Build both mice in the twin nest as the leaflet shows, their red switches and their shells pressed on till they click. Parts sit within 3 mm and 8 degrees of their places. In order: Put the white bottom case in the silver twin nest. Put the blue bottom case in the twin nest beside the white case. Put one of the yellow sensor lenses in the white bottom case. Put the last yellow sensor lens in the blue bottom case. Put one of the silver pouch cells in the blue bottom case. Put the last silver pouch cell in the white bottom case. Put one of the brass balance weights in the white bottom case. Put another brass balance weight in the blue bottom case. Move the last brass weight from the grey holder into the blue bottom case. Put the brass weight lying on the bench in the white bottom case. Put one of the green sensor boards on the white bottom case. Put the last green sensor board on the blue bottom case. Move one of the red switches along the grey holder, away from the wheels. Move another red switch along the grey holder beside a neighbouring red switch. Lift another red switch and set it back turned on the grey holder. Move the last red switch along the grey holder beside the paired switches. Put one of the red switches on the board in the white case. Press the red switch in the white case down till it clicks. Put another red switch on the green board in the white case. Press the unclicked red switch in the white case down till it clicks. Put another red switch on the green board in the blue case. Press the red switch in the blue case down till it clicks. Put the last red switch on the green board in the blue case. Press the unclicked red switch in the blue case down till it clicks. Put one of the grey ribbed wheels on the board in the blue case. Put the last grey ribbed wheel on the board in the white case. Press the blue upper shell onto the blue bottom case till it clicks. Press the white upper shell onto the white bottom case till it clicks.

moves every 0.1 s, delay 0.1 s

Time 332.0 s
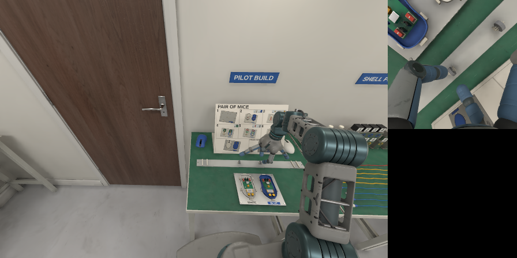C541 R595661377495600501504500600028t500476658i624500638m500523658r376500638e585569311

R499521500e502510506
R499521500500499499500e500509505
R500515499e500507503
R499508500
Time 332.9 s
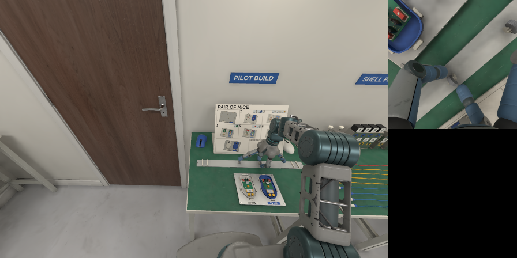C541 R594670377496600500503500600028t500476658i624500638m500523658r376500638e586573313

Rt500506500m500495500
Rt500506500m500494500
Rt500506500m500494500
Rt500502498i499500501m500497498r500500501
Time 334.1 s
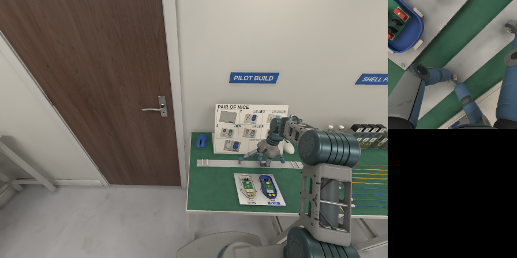C541 R594670377496600500503500600016t500483657i620500642m500518657r381500642e586573313

R499476492498500501500
R499476482497500501500m500497499r501500501
R499483470496500500500
R498490460494500500500
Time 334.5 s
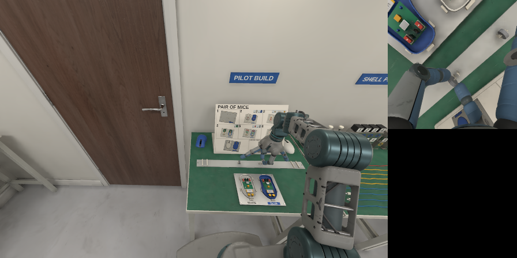C541 R594660371495600498503502600016t500483657i620500642m500519657r382500643e585569308

R496496455493500500500
R496500456493500500500
R496504466494500500500
R496509479496500501500
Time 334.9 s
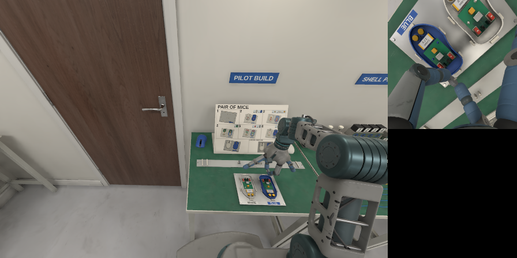C541 R593659353496599489503511599016t500483657i620500642m500519658r382500643e584563297

R496513491
R499514497499500500500
R500509500
R500504500499500500500
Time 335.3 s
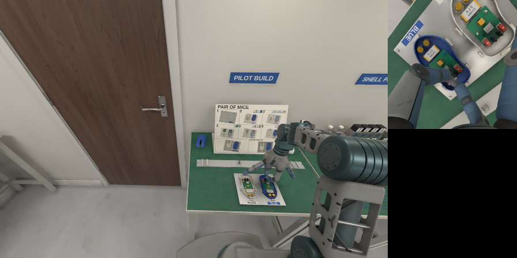C541 R592664349495599487503513599016t500483657i620500642m500519658r382500643e583563296

hold
hold
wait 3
R499501500
R499502499
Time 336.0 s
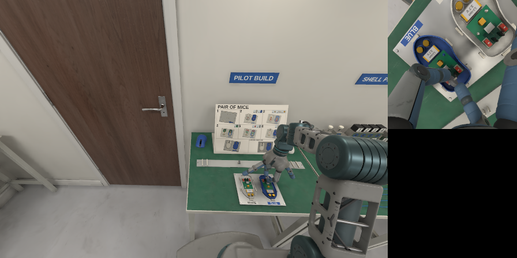C541 R592664349495599486503514599016t500483657i620500642m500519658r382500643e583563297

R499502499500499500500
R500502500
R500502500
R500502500
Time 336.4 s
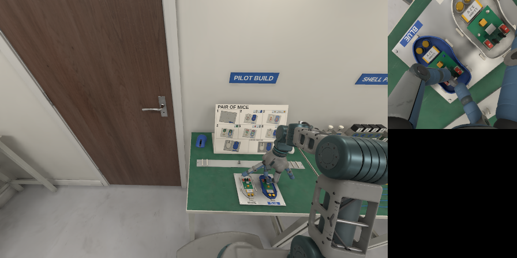C541 R591665349495599486502514599016t500483657i620500642m500519658r382500643e583563297

R500503500
R500503500
hold
hold
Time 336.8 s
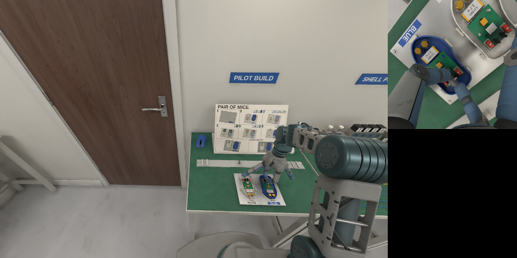C541 R591666349495599486502514599016t500483657i620500642m500519658r382500643e583564297

hold
Rt500501500m500498499
Rt500501500m500501500
Rt500498500m500502500
Rt500496500m500504500
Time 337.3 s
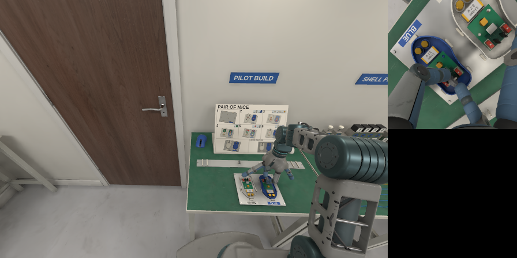C541 R591666349495599486502514599017t500483658i620500642m500519658r382500643e584564298

hold
Rt500497500i501500499m500501500r498500498
Ri502500498r496500497
Rt500499500i503500497r495500496
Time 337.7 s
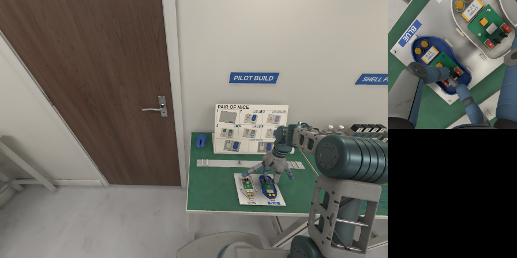C541 R591666349495599486502514599024t500479658i620500642m500523658r382500643e583564298

hold
Ri502500498r498500498
hold
Rr499500499
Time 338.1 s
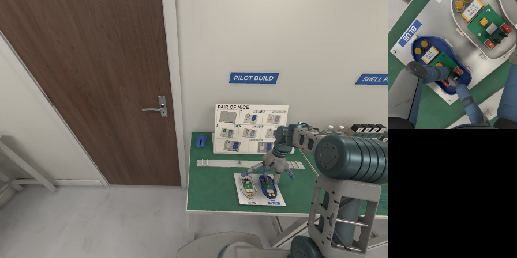C541 R591666349495599486502514599025t500478658i623500639m500522658r377500639e583564298

Rr499500499
R500499500
R497491503
R493482508501500500500t500498500m500502500e497498496
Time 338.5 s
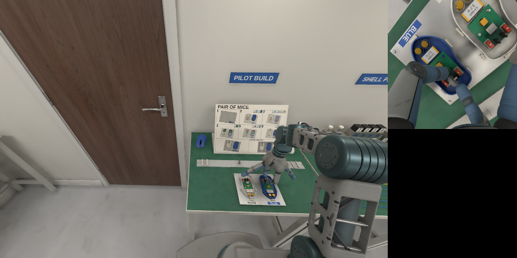C541 R591666349495599486502514599025t500478658i623500639m500522658r376500638e583564297

R483481519503501499500e493500500
R472487529504501498500
R463494537505501498500
R461498541506501498500
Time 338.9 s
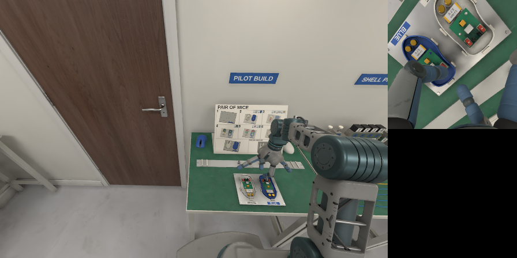C541 R584660357497599490503510599028t500477658i623500638m500524658r376500638e580564299

R463500539506501498500
R467503535505501499500
R475506526504501499500
R484508516
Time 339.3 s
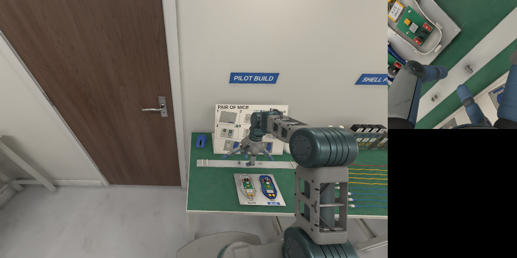C541 R569660373499600497505503600028t500476658i623500638m500524658r376500638e574566309

R492506508502500500500
hold
R500500500
R500500500
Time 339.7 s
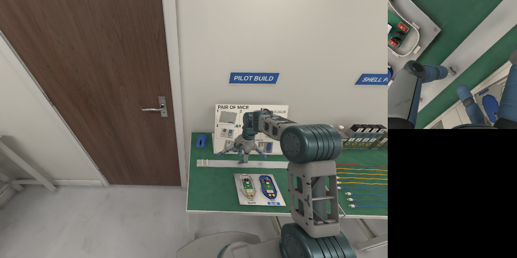C541 R564662378500600500506500600028t500476658i623500638m500524658r376500638e571567312

hold
R500502500
R500510500500498500500
R500519500500497500500
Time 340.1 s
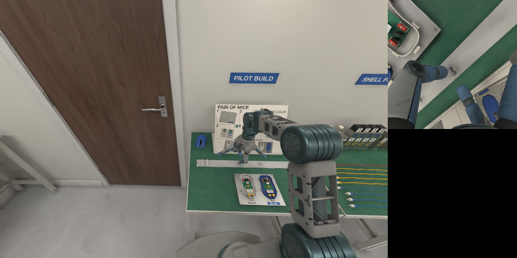C541 R564663378500600500506500600028t500476658i623500638m500524658r376500638e571567312

R500521499
R500516499
R500508499
R500502500
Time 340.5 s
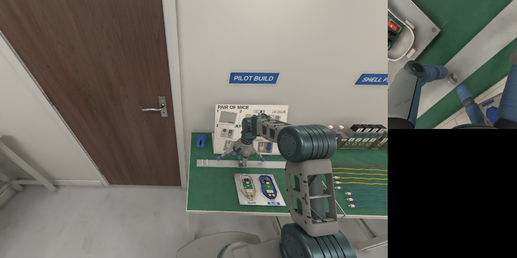C541 R564670377500600500503500600028t500476658i623500638m500524658r376500638e571570315

hold
hold
Rt500503500m500497500
Rt500505500m500494500
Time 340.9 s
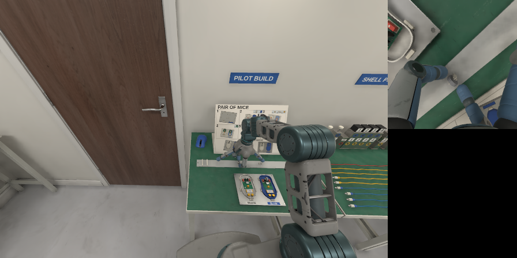C541 R564671377500600500503500600028t500476658i623500638m500524658r376500638e571570315

Rt500505500
Rt500505500m500494500
Rt500505500m500494500
Rt500501499m500498499
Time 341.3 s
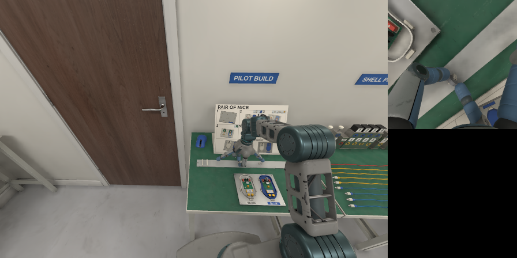C541 R564671377500600500503500600018t500482658i623500638m500518658r376500638e571570315

Rt500501499i498500502m500497498r502500502
Ri497500503r504500503
Ri496500503r504500504
Rr504500503
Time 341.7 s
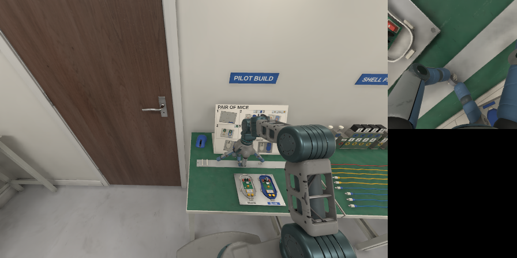C541 R564671377500600500503500600016t500482658i622500640m500518658r378500639e571570315

hold
Ri499500501m500498499
hold
hold
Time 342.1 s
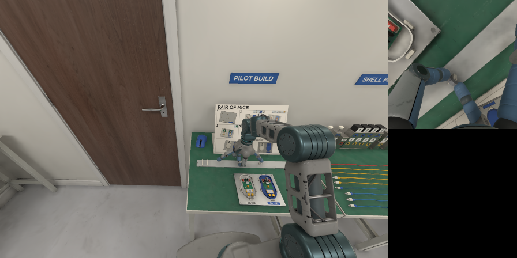C541 R564671377500600500503500600017t500482658i619500642m500518658r382500643e571570315

hold
hold
R500490500
R500480499
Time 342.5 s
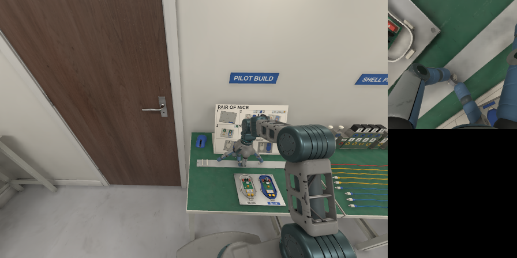C541 R564671377500600500503500600017t500482658i619500643m500518658r382500643e571570315

R500475492499499500500e502493485
R501476483497499500500
R501483469495499500500
R501491460494498500500
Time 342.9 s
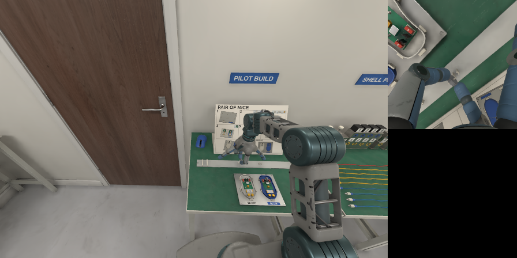C541 R565661374500600499502501600017t500482658i619500643m500518658r382500643e571567310

R501496455493498500500
R502499455493498500500
R504504467494499500500
R505509480496499500500
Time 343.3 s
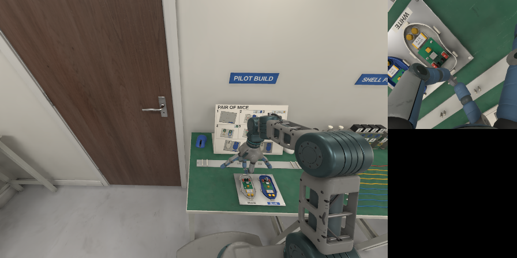C541 R565659356500599490499510599017t500482658i619500643m500518658r382500643e572561298

R504513492
R501515497
R500510500
hold
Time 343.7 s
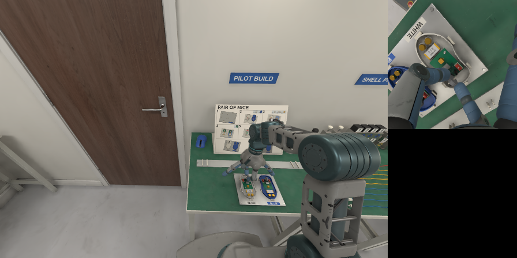C541 R567664350500599487499513599017t500482658i619500643m500518658r382500643e573562298

hold
hold
hold
hold
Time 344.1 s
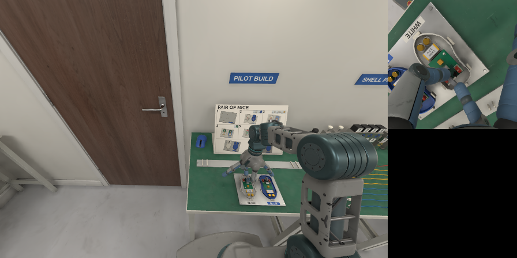C541 R567665350500599486499514599017t500482658i619500643m500518658r382500643e573562298

hold
hold
hold
hold
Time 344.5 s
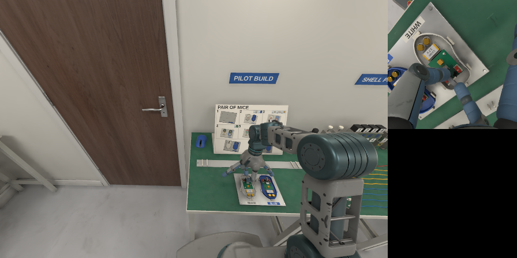C541 R567665350500599486499514599017t500482658i619500643m500518658r382500643e573562298

R499490500501500500500
R496481502503500500500
R485483507508500500500
R473493513511500500500
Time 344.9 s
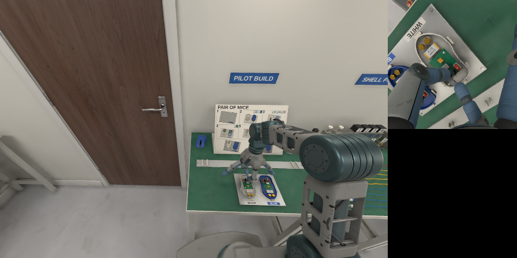C541 R566662350500599488499512599017t500482658i619500643m500518658r382500643e573560296

R465500518508500500500e488503502
R464503520504500500500
R472507516
R482511510
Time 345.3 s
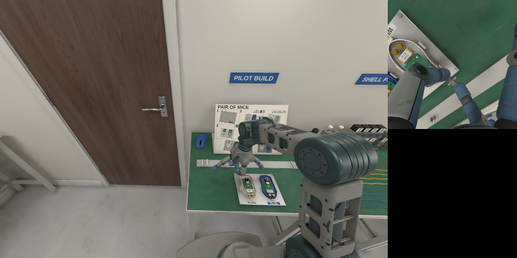C541 R553659358501600500499500600017t500482658i619500643m500518658r382500642e568560296

R490512505500500501500
R494511504
R497512502
R497512502
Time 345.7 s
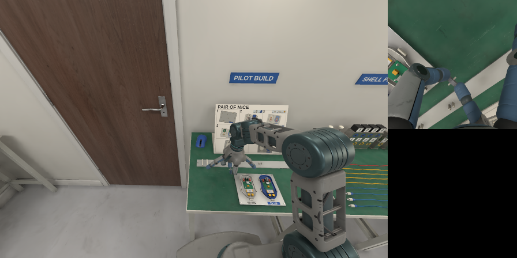C541 R547664361500600500499500600017t500482658i619500643m500518658r382500642e565563302

R498512501
R499512500
R500512500
R500511500
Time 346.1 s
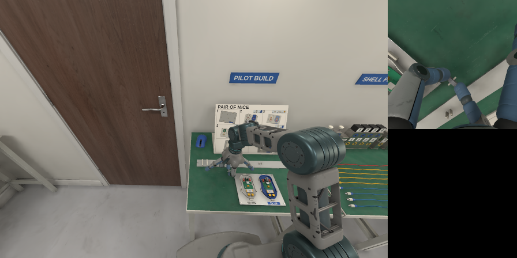C541 R546669361500600500499500600017t500482658i619500643m500518658r382500642e564564304

R500507500
hold
hold
Rm500498499r500500501
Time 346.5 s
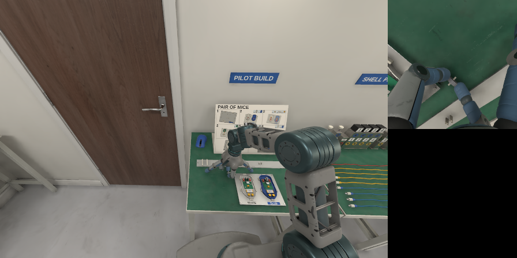C541 R546672361500600500499500600017t500482658i619500643m500518658r382500642e564565306

Rt500501500m500499500
Rt500499500m500501500r501500500
Rt500497500m500503500r499500498
Rt500494500m500505500r497500497
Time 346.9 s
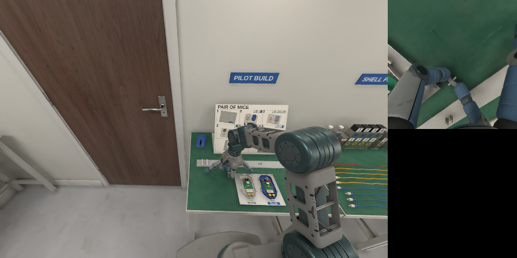C541 R546672361500600500499500600018t500482658i619500643m500518658r381500643e564565306

Ri503500498m500505500
Ri504500497r497500497
Ri504500497r497500498
hold
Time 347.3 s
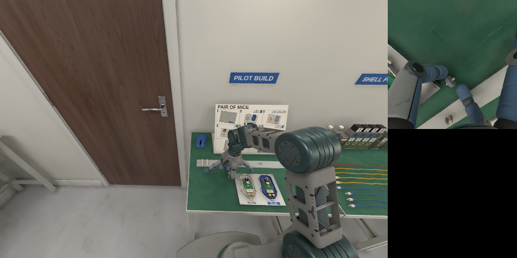C541 R546672361500600500499500600028t500476658i621500641m500523658r379500640e564565306

Ri502500498r498500499
hold
hold
hold
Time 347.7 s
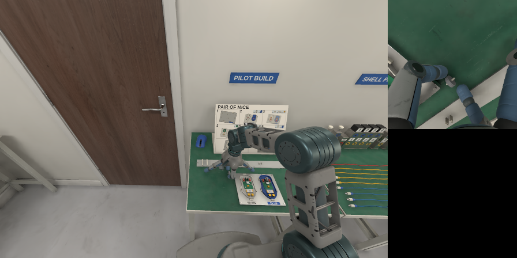C541 R546672361500600500499500600029t500476658i623500639m500524658r376500638e564565306

R500489500
R500478500
R502478499500501500500
R503485499500502500500
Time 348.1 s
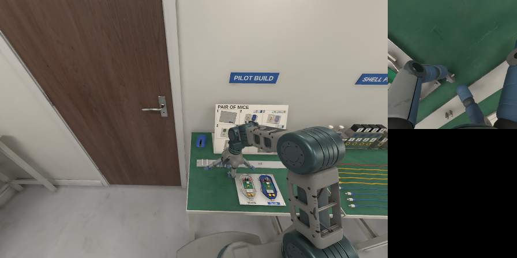C541 R546668361500600500499500600029t500476658i624500638m500524658r376500638e565563304

R502492499500502500500
hold
hold
hold
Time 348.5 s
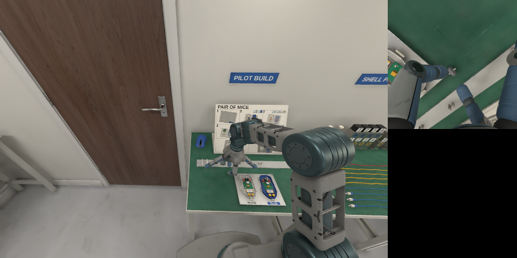C541 R547663361500600500501500600029t500476658i624500638m500524658r376500638e566562301

R500511501
R500521501
R501521500
R501515499
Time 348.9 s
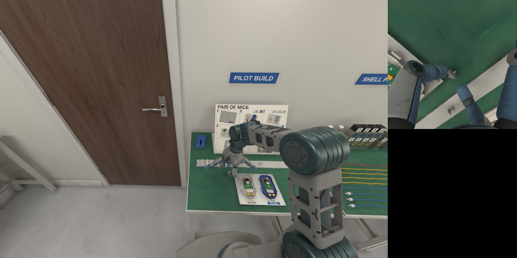C541 R547668361500600500501500600029t500476658i624500638m500524658r376500638e565563304

R500508499
hold
hold
hold
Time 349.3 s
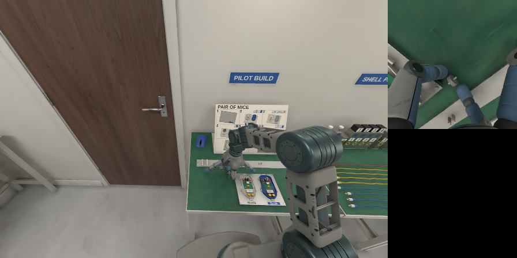C541 R547672361500600500501500600029t500476658i624500638m500524658r376500638e564565305

Rt500506500m500494500
hold
Rt500506500m500494500
Rt500506499m500494499
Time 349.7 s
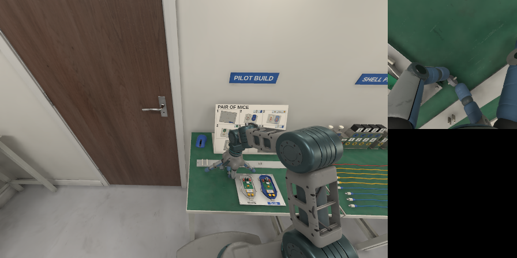C541 R547672361500600500501500600019t500481658i624500638m500519658r376500638e564564305

Rt500506499m500494499
Rt500502499i499500500m500496498r501500501
Ri498500501r502500502
Ri497500503
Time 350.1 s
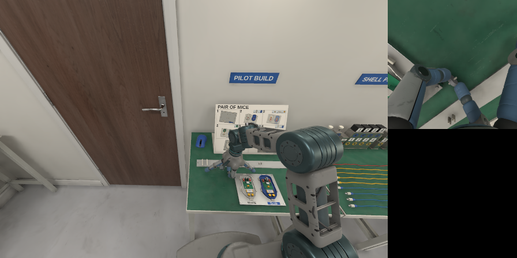C541 R547672361500600500501500600016t500483658i623500639m500518658r376500639e564564305

Rr502500502
Ri497500503
hold
R500494500
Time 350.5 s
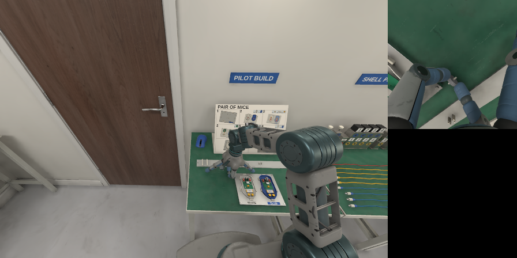C541 R547672361500600500501500600016t500482658i620500641m500518658r379500640e564564305

R500483500e502498492
R502474499
R506468497499500500500
R514469493497500500500
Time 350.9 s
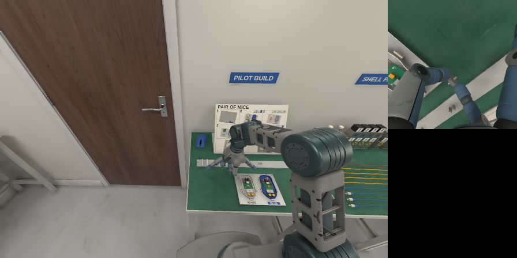C541 R548664361500600500501500600016t500482658i619500642m500518658r379500641e565563302

R525476487494499500500
R533486482492498500500
R535497481492498500500
R530507484494499499500
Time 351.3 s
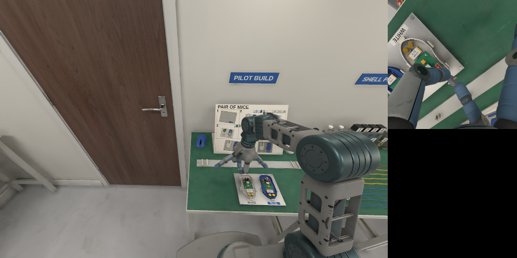C541 R559655354500600492499508600016t500482658i619500642m500518658r379500641e570559296

R520515489496500499500
R511519494497500500500
R504519498
R501514500
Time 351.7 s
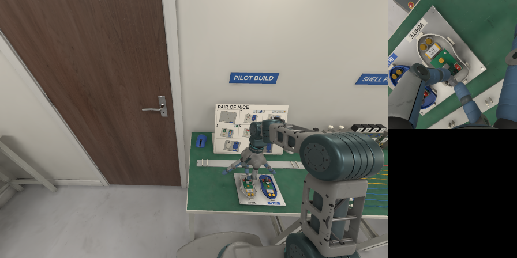C541 R567661350500599486498514599016t500482658i619500642m500518658r379500641e573560297

R500507500
hold
hold
hold
hold
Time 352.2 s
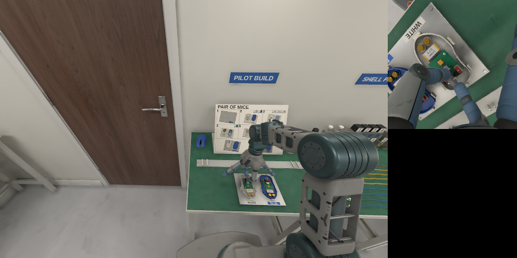C541 R567664350500599486498514599016t500482658i619500642m500518658r379500641e573561298

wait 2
R500501500500501500500
R500501500500502500500
R500502499500502500500
R500502500
R500503500
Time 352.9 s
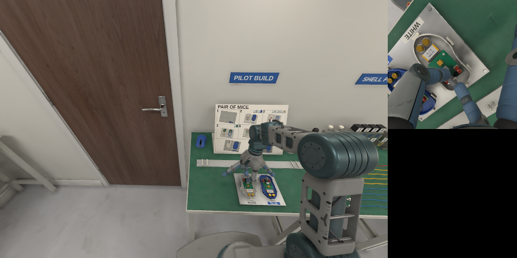C541 R567665350500599486500514599016t500482658i619500642m500518658r379500641e573561299

R500503500
R500503500
R500502500
hold
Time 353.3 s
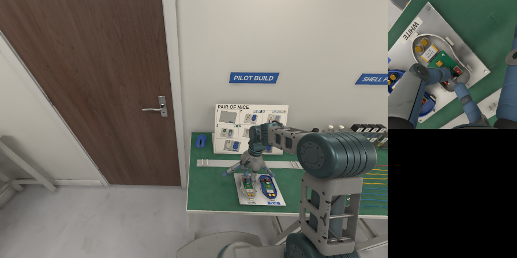C541 R567666350500599486501514599016t500482658i619500642m500518658r379500641e573562299

hold
Ri499500501m500498499
Rt500501500m500499500
Rt500499500i500500499m500501500
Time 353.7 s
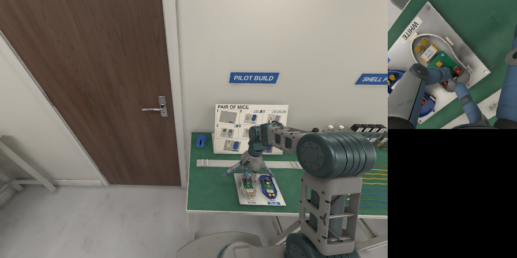C541 R567666350500599486501514599016t500482658i619500643m500518658r379500641e573562299

Rt500497500i500500499m500503500
Rt500495500i501500499m500504500
hold
Rt500498500i502500499m500502500r499500499
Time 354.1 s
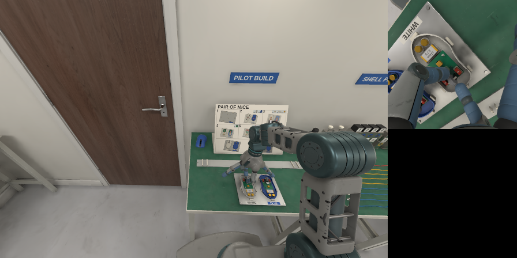C541 R567666350500599486501514599022t500480658i619500642m500520658r379500641e573562299

Ri503500497r498500498
Ri504500497
Rt500500499r498500498
Ri502500498
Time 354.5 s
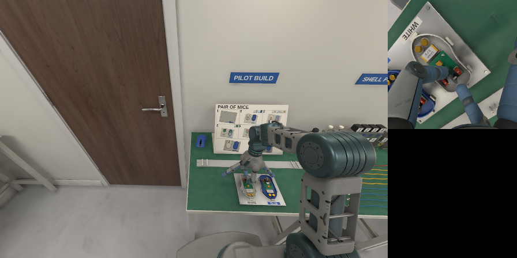C541 R567666350500599486501514599026t500478658i622500640m500522658r377500639e573562299

hold
hold
hold
hold
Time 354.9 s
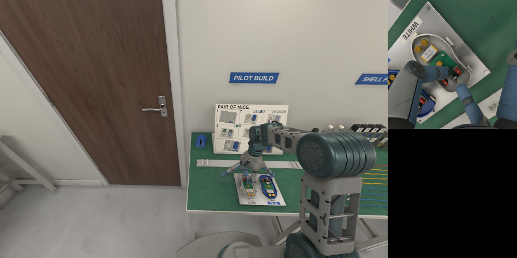C541 R567666350500599486501514599026t500478657i624500638m500522658r376500639e573562299

hold
hold
hold
hold
